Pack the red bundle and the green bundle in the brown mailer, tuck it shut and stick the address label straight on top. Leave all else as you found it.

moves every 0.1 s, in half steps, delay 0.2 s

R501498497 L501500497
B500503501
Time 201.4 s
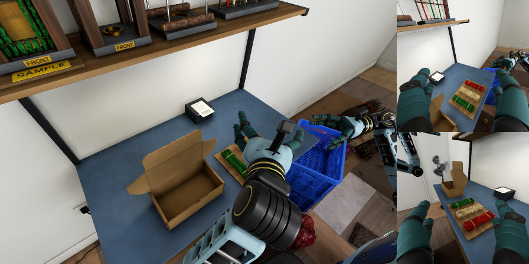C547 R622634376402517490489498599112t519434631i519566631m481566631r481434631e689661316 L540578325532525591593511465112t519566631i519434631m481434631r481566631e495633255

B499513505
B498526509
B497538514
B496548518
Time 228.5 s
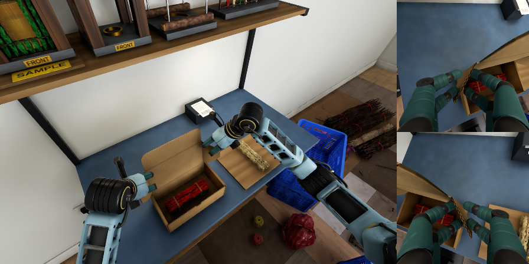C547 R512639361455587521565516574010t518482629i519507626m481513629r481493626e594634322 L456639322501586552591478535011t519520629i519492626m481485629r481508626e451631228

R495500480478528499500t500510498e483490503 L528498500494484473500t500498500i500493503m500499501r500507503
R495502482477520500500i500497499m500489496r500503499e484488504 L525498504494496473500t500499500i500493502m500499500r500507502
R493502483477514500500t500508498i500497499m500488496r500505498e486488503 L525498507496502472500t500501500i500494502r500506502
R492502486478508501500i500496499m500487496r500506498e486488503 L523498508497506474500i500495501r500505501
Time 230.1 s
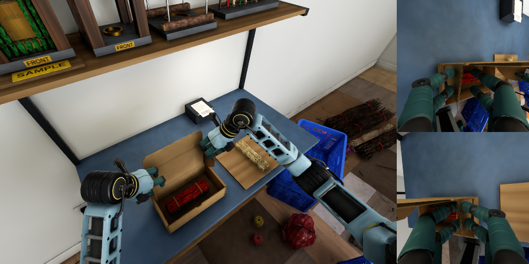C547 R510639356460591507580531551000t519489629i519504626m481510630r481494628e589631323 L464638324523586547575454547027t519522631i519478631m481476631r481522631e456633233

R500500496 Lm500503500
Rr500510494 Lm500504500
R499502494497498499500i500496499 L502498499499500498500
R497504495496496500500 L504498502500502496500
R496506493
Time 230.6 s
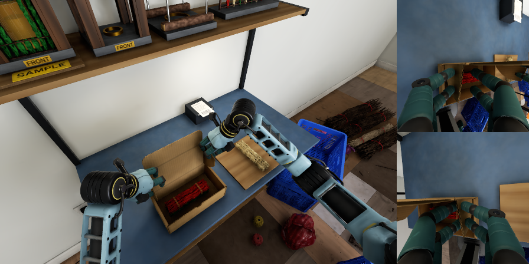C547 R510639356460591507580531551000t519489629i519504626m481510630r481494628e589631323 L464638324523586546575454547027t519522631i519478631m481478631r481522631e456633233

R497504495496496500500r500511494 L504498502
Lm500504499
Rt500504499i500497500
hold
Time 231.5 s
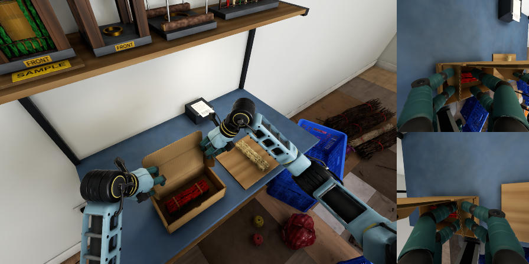C547 R510639356459591505579533552000t519490629i519504626m481510630r481494628e589631323 L465638324524585547575453546028t519522631i519477631m481478631r481522631e456632234

R518522462534498524500 L520518463534500524500
R520526463537498525500 L523524464537500525500
R520528463538498527500e586554460 L524526466540500526500
R519532464538498527500m500490496r500512493 L524530466540500526500m500502499
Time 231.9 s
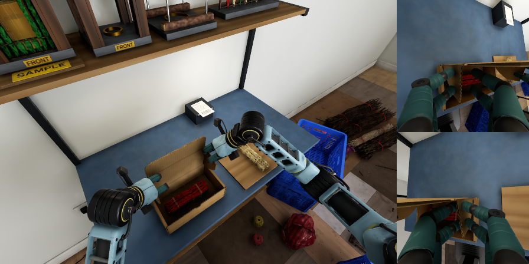C547 R512641351449583521576532557000t519489629i519504626m481510629r481494627e602639320 L467640319514578561581455539028t519522631i519478631m481479631r481522631e454642221

R517536465538498527500m500491496 L523532468540502526500e515554409
R516538468540498526500 L522534469538502527500
R514538471537498525500 L519534473537502525500m500501500
R511534475533498522500 L515532478533500522500
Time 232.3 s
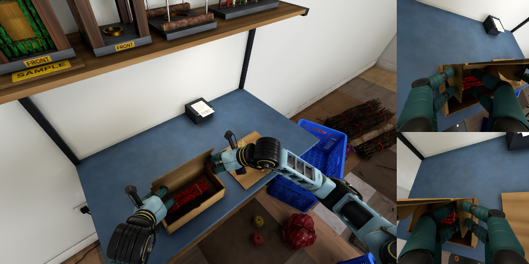C547 R515645346438569538571530564000t519489629i519504626m481510629r481494627e616646312 L471645314504564577587460529028t519522631i519478631m481479630r481522631e455651207

R505526481522498515500 L510522485522500515500m500501500
R500516488514498508500 L507512492m500501500
Lm500500501
L501502497503500501500
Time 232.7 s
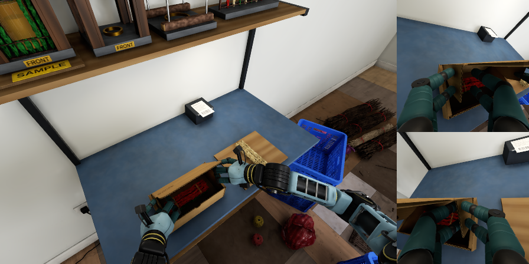C547 R517649343431554548568526568000t519489629i519504626m481510629r481494627e625649306 L473649311497551586591466523028t519522631i519478631m481479631r481522631e458655197

R498504497
hold
R498504497499498498500
L500498500
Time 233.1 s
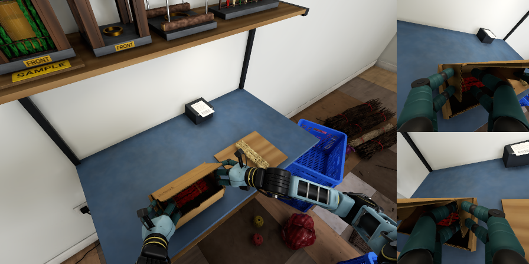C547 R517649343430552549568526569000t519489629i519504626m481510629r481494627e626649305 L473649311497549587591466522029t519522631i519477631m481478631r481522631e458655196

hold
Li500502499m500500499
L500494491500508500500
L502482476500524500500
L508468461501536502500
L518460455502544503500m500502500
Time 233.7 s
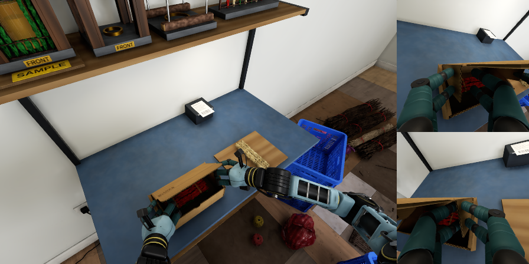C547 R517649343430552549567526569000t519489629i519504626m481510629r481494627e626649305 L473649310498549587592466521028t519522631i519477631m481477631r481522631e457654195

L542454465506542510500t500497499i500503499m500503499r500497499
L575454482511538519500t500494498i500508498m500509498r500491497
L603452499516532528500t500494498i500509498
Rt500502499 L626450511519530533500r500493498
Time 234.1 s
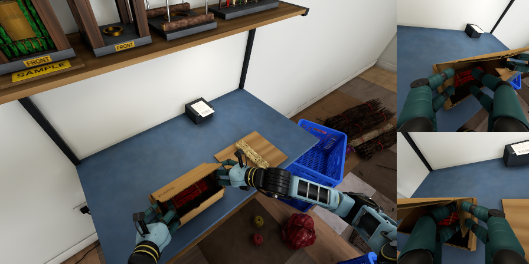C547 R517649343430552549567526569000t519490629i519504626m481510629r481494627e626649305 L477643304516548586595469500030t519521631i519475631m481478631r481521631e451648190

Rt500503498m500489495r500506498 L634450518520530535500
R500502500t500506497i500497499r500505498 L631450515521530536500t500497500i500510498m500504499r500495499
L623450513523530535500t500504502i500497502m500496502r500505503
Rm500490496r500506497 L611452513523528535500t500499500i500502500m500502500r500499500e521500580
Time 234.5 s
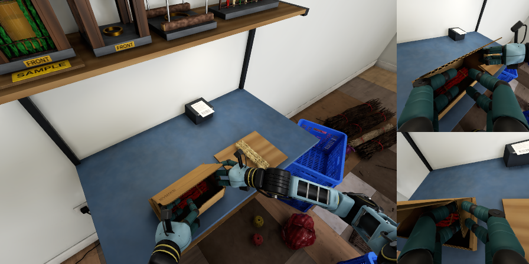C547 R517649343430553548567526569000t518489629i519504627m481510629r481494627e625649305 L496635306522543588598487482015t519516629i519485629m481485629r481513629e453650201

Rr500507497 L591454515523528535500t500503501i500495502m500496502r500506502e516492572
L570456518523528535500r500504501e507484561
L544460521523528535500i500497501
L520464523522528534500
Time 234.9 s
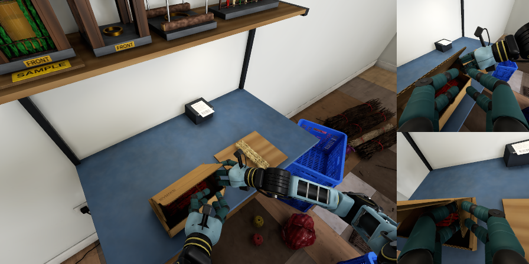C547 R517649343430553548567526569000t518489629i519505627m481509629r481494627e625649305 L513628308527537589594510467016t519517630i519484630m481484630r481515630e456649213

L499468526520528535500
L484470528520528535500
L475470528521528536500
L470470529523528535500
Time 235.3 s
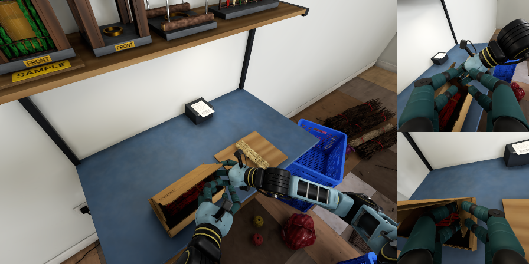C547 R517649343430553548567526570000t518489629i519505627m481509629r481494627e625649305 L517622312533533588585529457019t519518631i519482631m481482631r481518631e454645217

L467470528523528535500
L468470530522528534500
L468472530522526534500
L470472529522526534500
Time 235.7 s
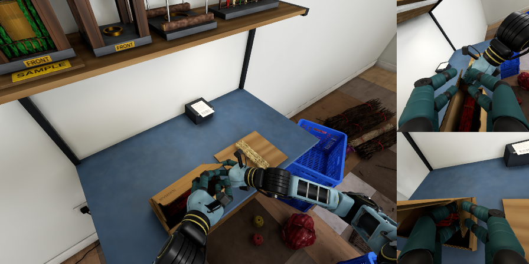C547 R517649343430553548567526570000t518489629i519505627m481509629r481494627e625649305 L512617317541530586568553449019t519518631i519482631m481482631r481518631e447635217

L468472530523526535500
L470472529522526534500
L472484528519522529500
L476504523512516521500
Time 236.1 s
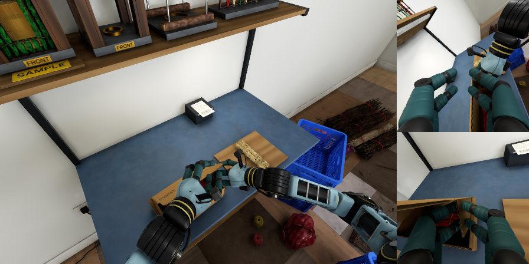C547 R517649343430553548567526570000t518489629i519505627m481509629r481494627e625649305 L507613322548529583548570447019t519518631i519482631m481482631r481518631e444628218

L486522512508508514500
L497532499504504507500
L508536486
L513534479
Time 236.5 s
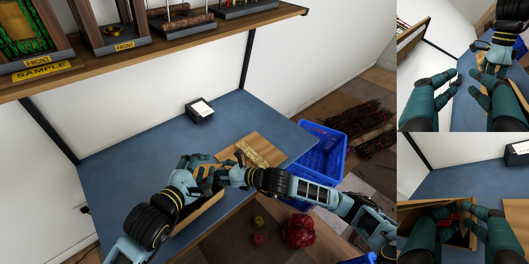C547 R517649343430553548567526570000t518489629i519505627m481509629r481494627e625649305 L504613325552529580535578449019t519518631i519482631m481482631r481518631e443627218

L514530480
Lr500502501
Lr500503501
Lr500504501
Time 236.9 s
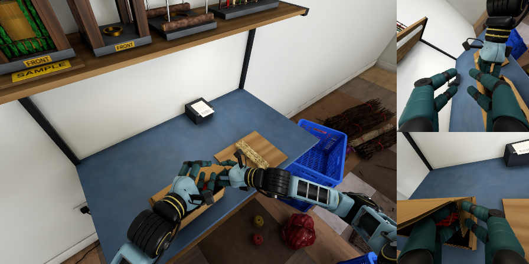C547 R517650343430553548567525570000t518490629i519505627m481510629r481494628e625649305 L506618322552529580535579449019t519518631i519482631m481482631r481515630e443629215

Ri500498500r500508496 L501504497r500505501
Lr500506501
Rt500504498m500492497r500506497
Rt500501499i500499499m500497499r500502499 Lr500506501
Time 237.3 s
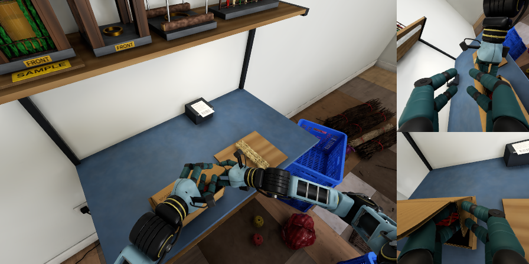C547 R517650343430553548567525570000t518490629i519505627m481510630r481494628e625649305 L506619322552529580535579449019t519518631i519482631m481482631r481515630e443629215

Rt500499500i500501500m500501500r500499500 Lr500506501
Rt500497500i500503500m500503500r500496500
Rt500495500i500505500m500505499r500495500 Lr500506501
Rt500490501i500512502m500509500r500489502
